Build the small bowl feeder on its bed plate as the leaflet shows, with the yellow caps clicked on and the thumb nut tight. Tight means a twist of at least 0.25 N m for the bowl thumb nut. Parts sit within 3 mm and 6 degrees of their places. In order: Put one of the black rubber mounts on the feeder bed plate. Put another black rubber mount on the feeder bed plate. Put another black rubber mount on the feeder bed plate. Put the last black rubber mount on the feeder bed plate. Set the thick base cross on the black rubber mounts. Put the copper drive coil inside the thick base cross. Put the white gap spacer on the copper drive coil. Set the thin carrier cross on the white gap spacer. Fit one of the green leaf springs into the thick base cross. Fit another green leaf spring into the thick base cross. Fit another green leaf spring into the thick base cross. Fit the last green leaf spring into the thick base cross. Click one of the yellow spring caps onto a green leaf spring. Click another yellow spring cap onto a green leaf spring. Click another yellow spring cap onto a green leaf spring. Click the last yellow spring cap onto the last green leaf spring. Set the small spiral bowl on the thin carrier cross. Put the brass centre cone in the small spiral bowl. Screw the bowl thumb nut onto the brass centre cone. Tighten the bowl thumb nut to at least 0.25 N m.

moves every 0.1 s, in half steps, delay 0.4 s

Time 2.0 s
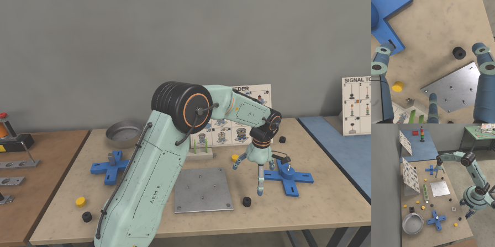C533 R557658398500600499410499455142t500418647i571541647m429541647e494555353

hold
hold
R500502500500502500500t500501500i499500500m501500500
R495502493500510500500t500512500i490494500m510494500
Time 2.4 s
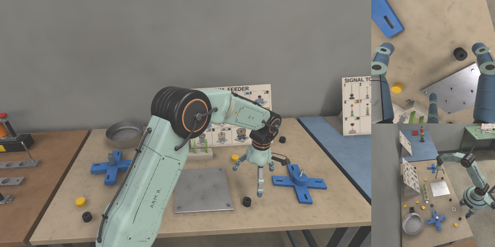C533 R557659398499600500410499456142t500418647i571541647m429541647e494558353

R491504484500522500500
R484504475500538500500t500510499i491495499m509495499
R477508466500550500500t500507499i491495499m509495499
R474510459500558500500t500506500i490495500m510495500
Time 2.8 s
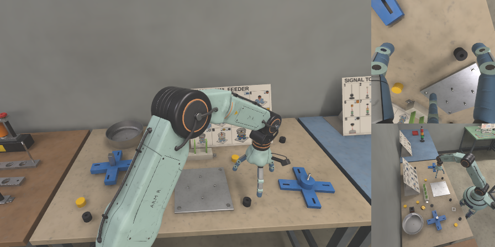C533 R557660398499600500410499457142t500419647i570540647m430540647e494558353

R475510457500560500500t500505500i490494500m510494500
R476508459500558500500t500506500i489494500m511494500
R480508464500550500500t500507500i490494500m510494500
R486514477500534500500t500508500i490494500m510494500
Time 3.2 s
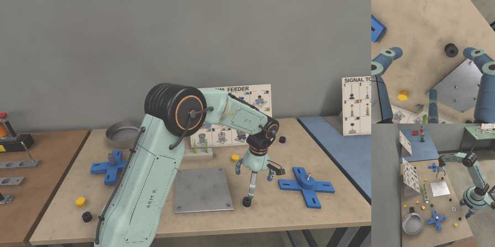C533 R553661392500600500401500486114t500434646i556532646m444532646e491555350

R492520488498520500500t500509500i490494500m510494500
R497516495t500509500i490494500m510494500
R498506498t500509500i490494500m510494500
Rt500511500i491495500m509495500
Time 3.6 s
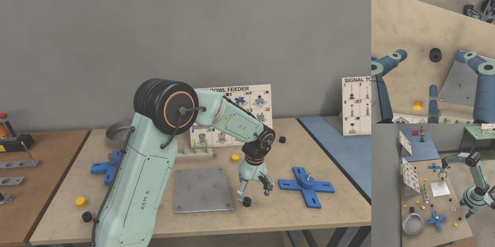C533 R548663384500600500403500526089t500442646i543525647m457525647e487551346

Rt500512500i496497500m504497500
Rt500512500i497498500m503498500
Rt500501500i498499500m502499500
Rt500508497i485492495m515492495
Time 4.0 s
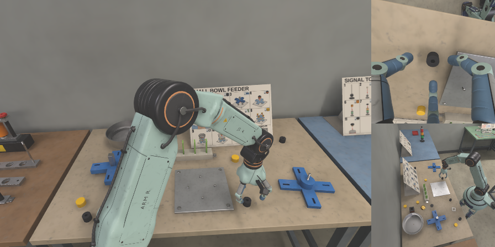C533 R547665383500600499405501532064t500453647i532518647m468518647e487551347

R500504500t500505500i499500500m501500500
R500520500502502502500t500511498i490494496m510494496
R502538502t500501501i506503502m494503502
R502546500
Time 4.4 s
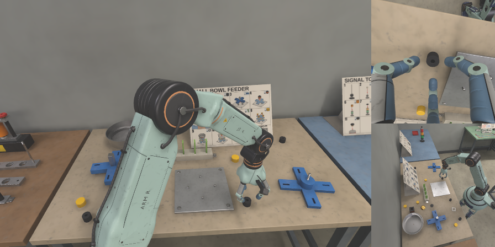C533 R547665383500600499405501531050t500463646i527516646m473516646e487551347

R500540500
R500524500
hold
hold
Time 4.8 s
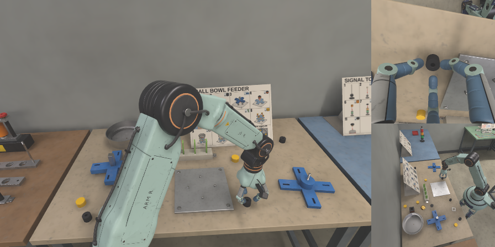C533 R547671383499600500405499532036t500471645i522513645m478513645e489553348

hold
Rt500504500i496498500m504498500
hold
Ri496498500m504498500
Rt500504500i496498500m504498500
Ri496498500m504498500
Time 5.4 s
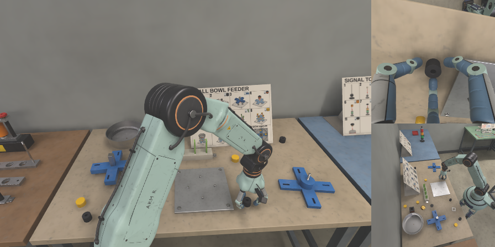C533 R547675383499600500405499532044t500470646i526515646m474515646e491555350

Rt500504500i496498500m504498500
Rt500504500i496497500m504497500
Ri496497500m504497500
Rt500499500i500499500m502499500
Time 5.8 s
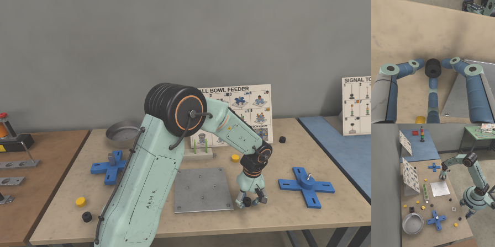C533 R547675383499600500405499532034t500474646i522513646m478513646e491555350

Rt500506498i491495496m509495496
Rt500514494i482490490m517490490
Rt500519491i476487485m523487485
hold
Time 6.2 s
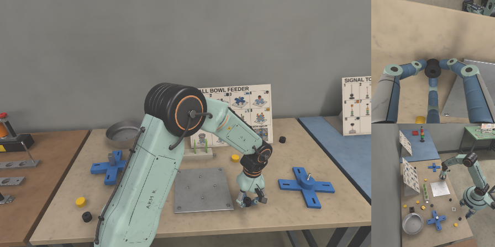C533 R547675383499600500405499532026t500478646i518511647m482510647e491555350

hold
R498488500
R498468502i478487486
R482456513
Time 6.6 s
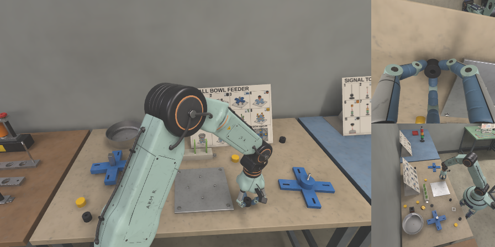C533 R548675383499600500405499532023t500479646i517510646m484509646e491555350

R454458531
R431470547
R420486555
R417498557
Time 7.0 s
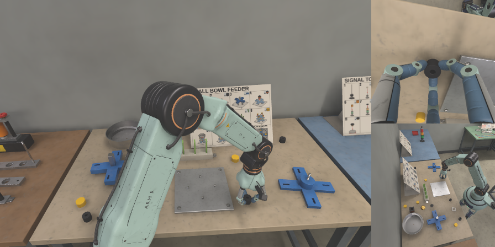C533 R547670383500600500405500532023t500479646i517510646m484509646e490553349

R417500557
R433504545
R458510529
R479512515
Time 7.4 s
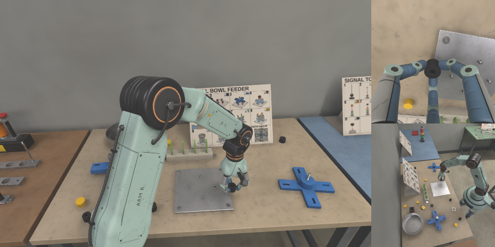C533 R532665394500600500405500532023t500479646i517510646m484509646e480550349

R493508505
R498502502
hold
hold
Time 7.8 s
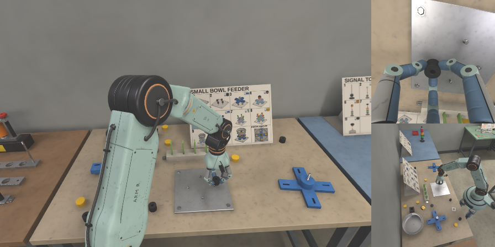C533 R520667402500600500405500532023t500479646i517510646m484509646e474550351

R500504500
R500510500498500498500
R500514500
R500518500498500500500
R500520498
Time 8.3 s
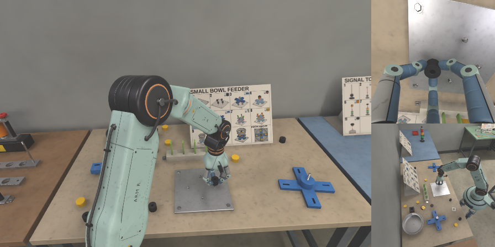C533 R519667403500600500405500532023t500479646i517510646m484509646e474550352

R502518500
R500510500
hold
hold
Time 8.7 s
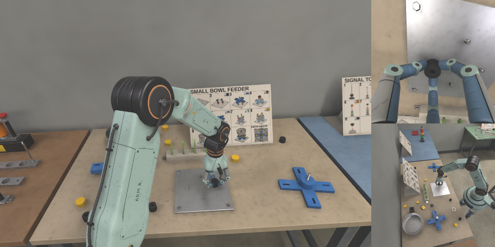C533 R519671402501600499405501532023t500479646i517510646m484509646e474551354

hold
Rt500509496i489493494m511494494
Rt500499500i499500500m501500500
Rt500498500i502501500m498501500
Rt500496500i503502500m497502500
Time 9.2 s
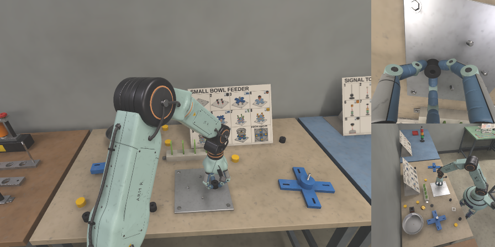C533 R519673402501600499405501532023t500479646i517510646m484509646e475552355

Rt500491500i508505500m491505500
Ri509505500m491505500
Rt500496500i506503500m494504500
hold
R500490500
R500470500
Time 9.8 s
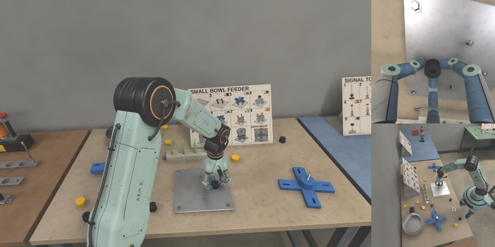C533 R519672402501600499405501532033t500474646i521512646m479512646e475552355

R485456495
R458454485
R431466474
R412482469
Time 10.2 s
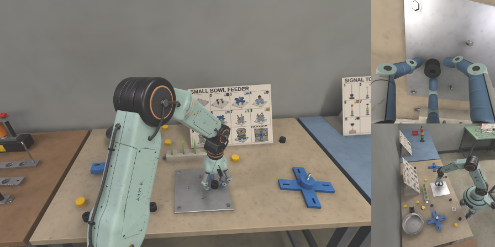C533 R519672402500600499405501532045t500469646i527515646m473515646e475552354

R406496466
R405500463500500502500
R403500463
R403500463502500502500
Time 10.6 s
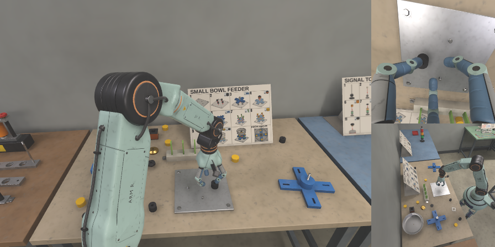C533 R511663399501600499405501532045t500469646i527515646m473516646e467546347

R405500463
R405500463
R407500464
R410500466499500504500
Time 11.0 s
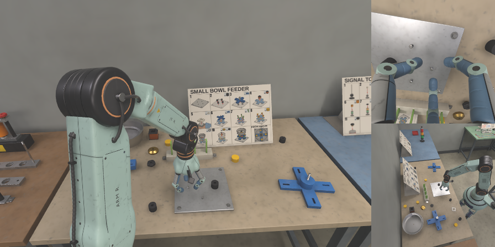C533 R490662392501600499405501532045t500470646i527515646m473516646e457541337

R427504473
R454514484
R479516494
R492510499
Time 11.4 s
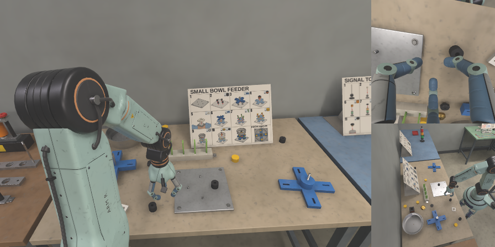C533 R470662384501600500405501532045t500470646i527515646m473516646e450537326

hold
hold
hold
R505520497
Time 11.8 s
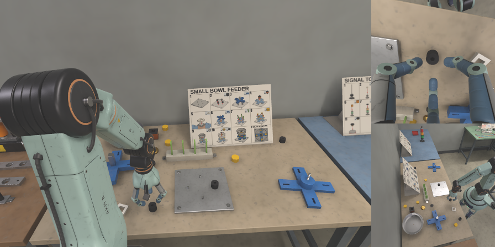C533 R459665380500600500405500533045t500470646i527515646m473516646e448536323

R509540495500498500500
R507546497
R502540498
R500524500
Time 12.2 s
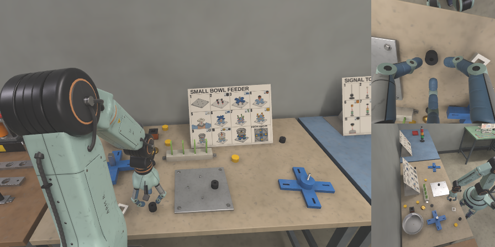C533 R458665380500600500405500532045t500470646i527515646m473516646e448537323

hold
hold
hold
Rt500504500i496498500m503498500
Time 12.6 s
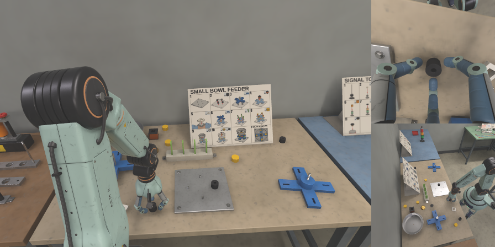C533 R459674379500600500405500532045t500470646i527515646m473516646e449539332

hold
Rm503498500
Rt500504500i496498500m503498500
Ri496498500m503498500
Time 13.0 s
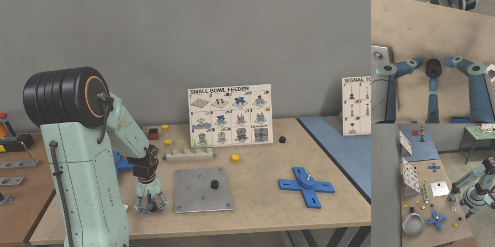C533 R459675379500600500405500532045t500470646i527515646m473516646e449539333

Rt500504500m503498500
Rt500504500i496498500m503498500
Ri496498500m503498500
Rt500504500i496498500m503498500
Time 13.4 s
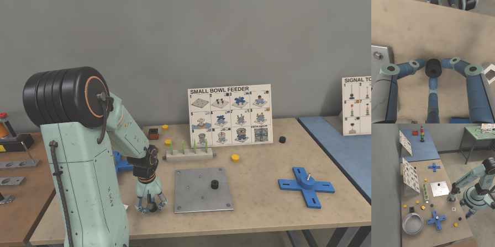C533 R459675379500600500405500532035t500475646i522513646m477513646e449539333

Rt500499500i501500500m503498500
Rt500502499i496497498m504498499
Rt500510496i486491493m512493494
Rt500514494i481489490m516491491
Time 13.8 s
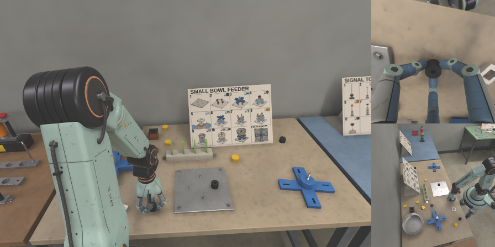C533 R459675379500600500405500532027t500479646i518511647m481511646e449539333

Ri483490491
hold
hold
R500486500
R504464503
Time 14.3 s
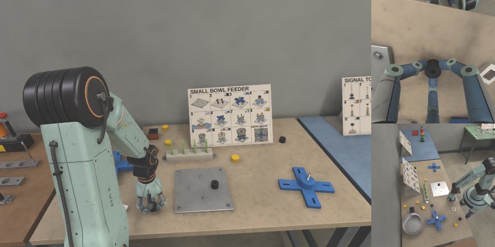C533 R459675379500600500405500532024t500480646i517510646m482510646e449539333

R524454516
R554460538
R578476554t500515493i482489490m517491491
R591490562t500516492i480487488m520490489
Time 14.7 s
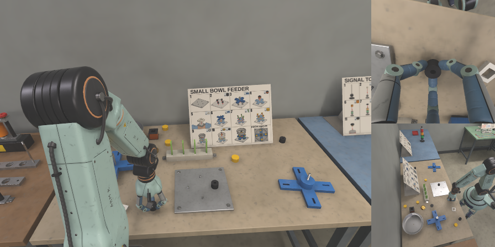C533 R460673379500600500405500531023t500480646i517510646m482509646e449539331

R592498564500500498500t500518491i478486486m522489487
R591500562
R574504551
R551512535m521488487
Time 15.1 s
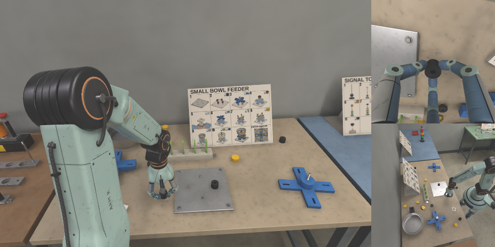C533 R472665388499600500405499532023t500480646i517510646m482509646e451538331

R528514517
R511508506500500498500t500515493i481488489m518490490
Rt500512495i485490492m515492493
hold
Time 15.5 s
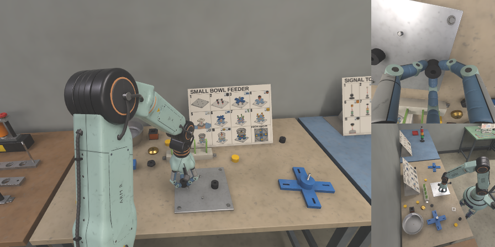C533 R490666400499600500405499532023t500480646i517510646m483510645e458543343

hold
R500504500498500498500m515492492
R500508498496500497500
R500514498
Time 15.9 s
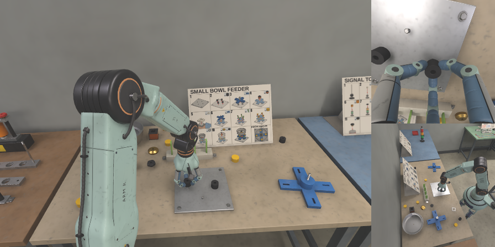C533 R492667401500600500405500532023t500480646i517510646m482510646e461545346

R500516500
R500518500
R500518500
R500512500
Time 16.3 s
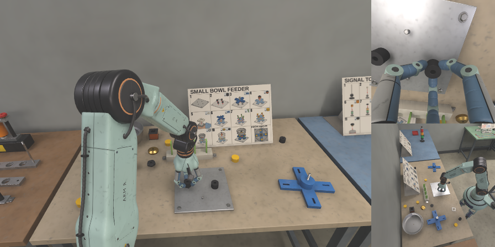C533 R492668401501600498405502532023t500480646i517510646m482510646e461545347

hold
hold
Rt500510496i488492494m511494495
Rt500503498i496497498m504498498
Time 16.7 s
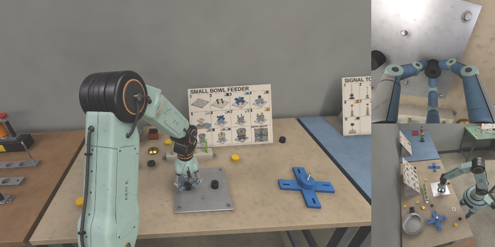C533 R492672401501600498405502532023t500480646i517510646m482510646e462547349

Rt500499500i501500500m499501500
Rt500497500i503502500m497502500
Rt500495500i504502500m496502500
Rt500490500i509505500m492505500
Rt500493500
Ri505503500
R500496500
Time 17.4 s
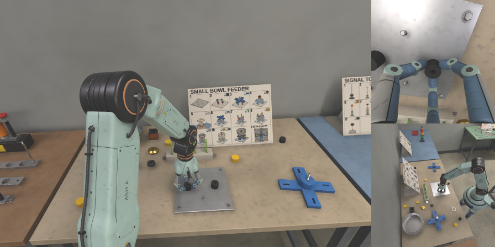C533 R492672401501600498405502532027t500478646i519511646m481511646e462547350

R500476500
R492456499
R462454487m500500501
R429462478
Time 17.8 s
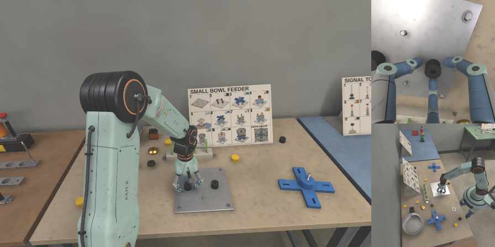C533 R492672401501600498405502532045t500469646i527515646m473515646e462547350

R406478470500500502500
R399494464
R393500463
R391502463500500502500
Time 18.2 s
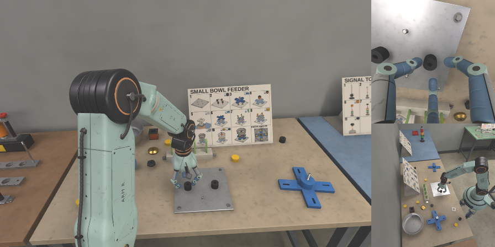C533 R489665400501600498405502532046t500469646i527515646m473515646e458544344

R393502463
R393500463
R393500463501500504500
R393500463
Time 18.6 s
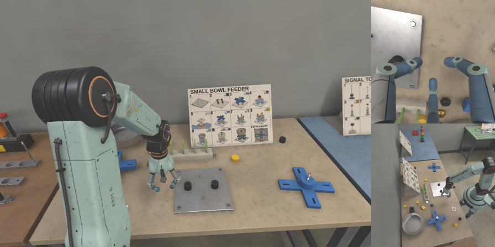C533 R467662393501600499405502532046t500469646i527515646m473515647e451539333

R391500463
R393502463
R393502463
R393500463
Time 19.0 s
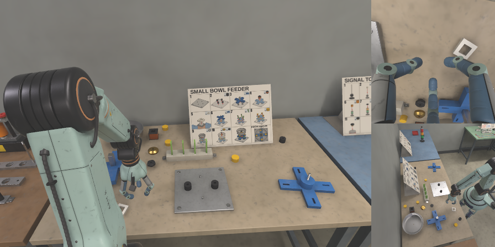C533 R445662385501600500405501532046t500469646i527515646m473515647e447537325

R395500464
R404502467
R429510478
R458518487499500504500
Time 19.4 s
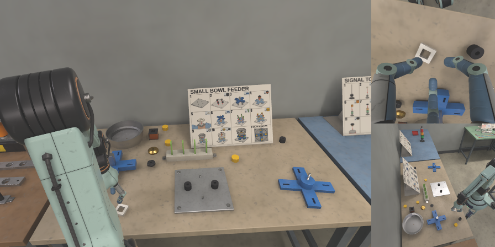C533 R421662378501600500405501532046t500469646i527515646m473515647e446537323

R481514495
hold
hold
hold
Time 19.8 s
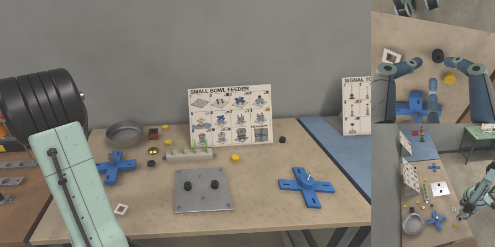C533 R402663371501600500405501532046t500469646i527515646m473515647e442538326

R504522501
R506542499
R504548501
R502540500
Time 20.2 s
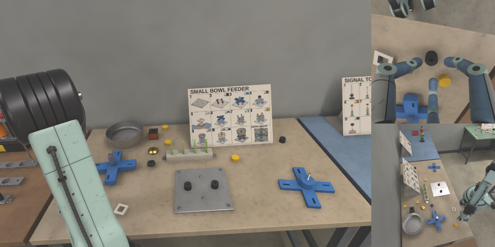C533 R400665371500600500405500532046t500469646i527515646m473515647e440538327

R502524500
hold
hold
hold
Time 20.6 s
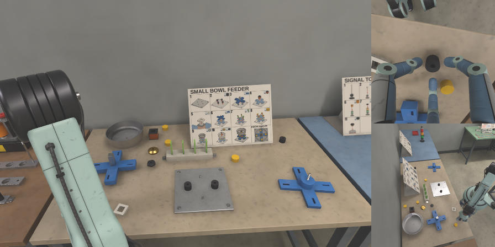C533 R400672371499600500405500532046t500469646i527515646m473515647e437540331

Rt500504501i496498500m505498500
hold
Rt500505500i496498500m505497500
Rt500506500i496498500m505497500
Rt500506500i496498500m505497500
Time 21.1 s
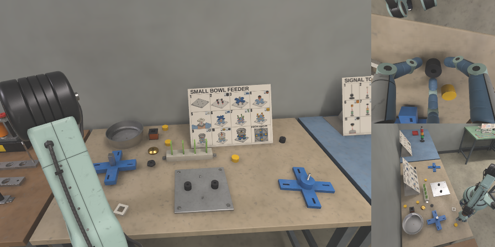C533 R401675371499600500405499532046t500469646i527515646m473515647e436541333

Rt500505500i496498500m505497500
Rt500506500i496497500m505497500
Rt500501500i500499500m505497500
Rt500504498i495497498m505497497
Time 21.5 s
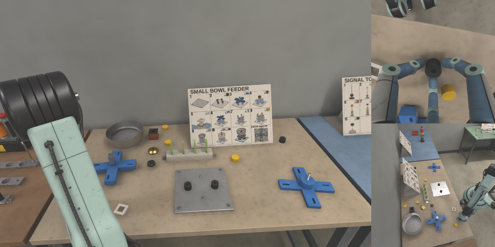C533 R401675371499600500405499532034t500475647i522513646m478513647e436541333

Rt500512494i486492493m514492492
Rt500515492i481490490m517490489
Rm516490491
Rt500513494
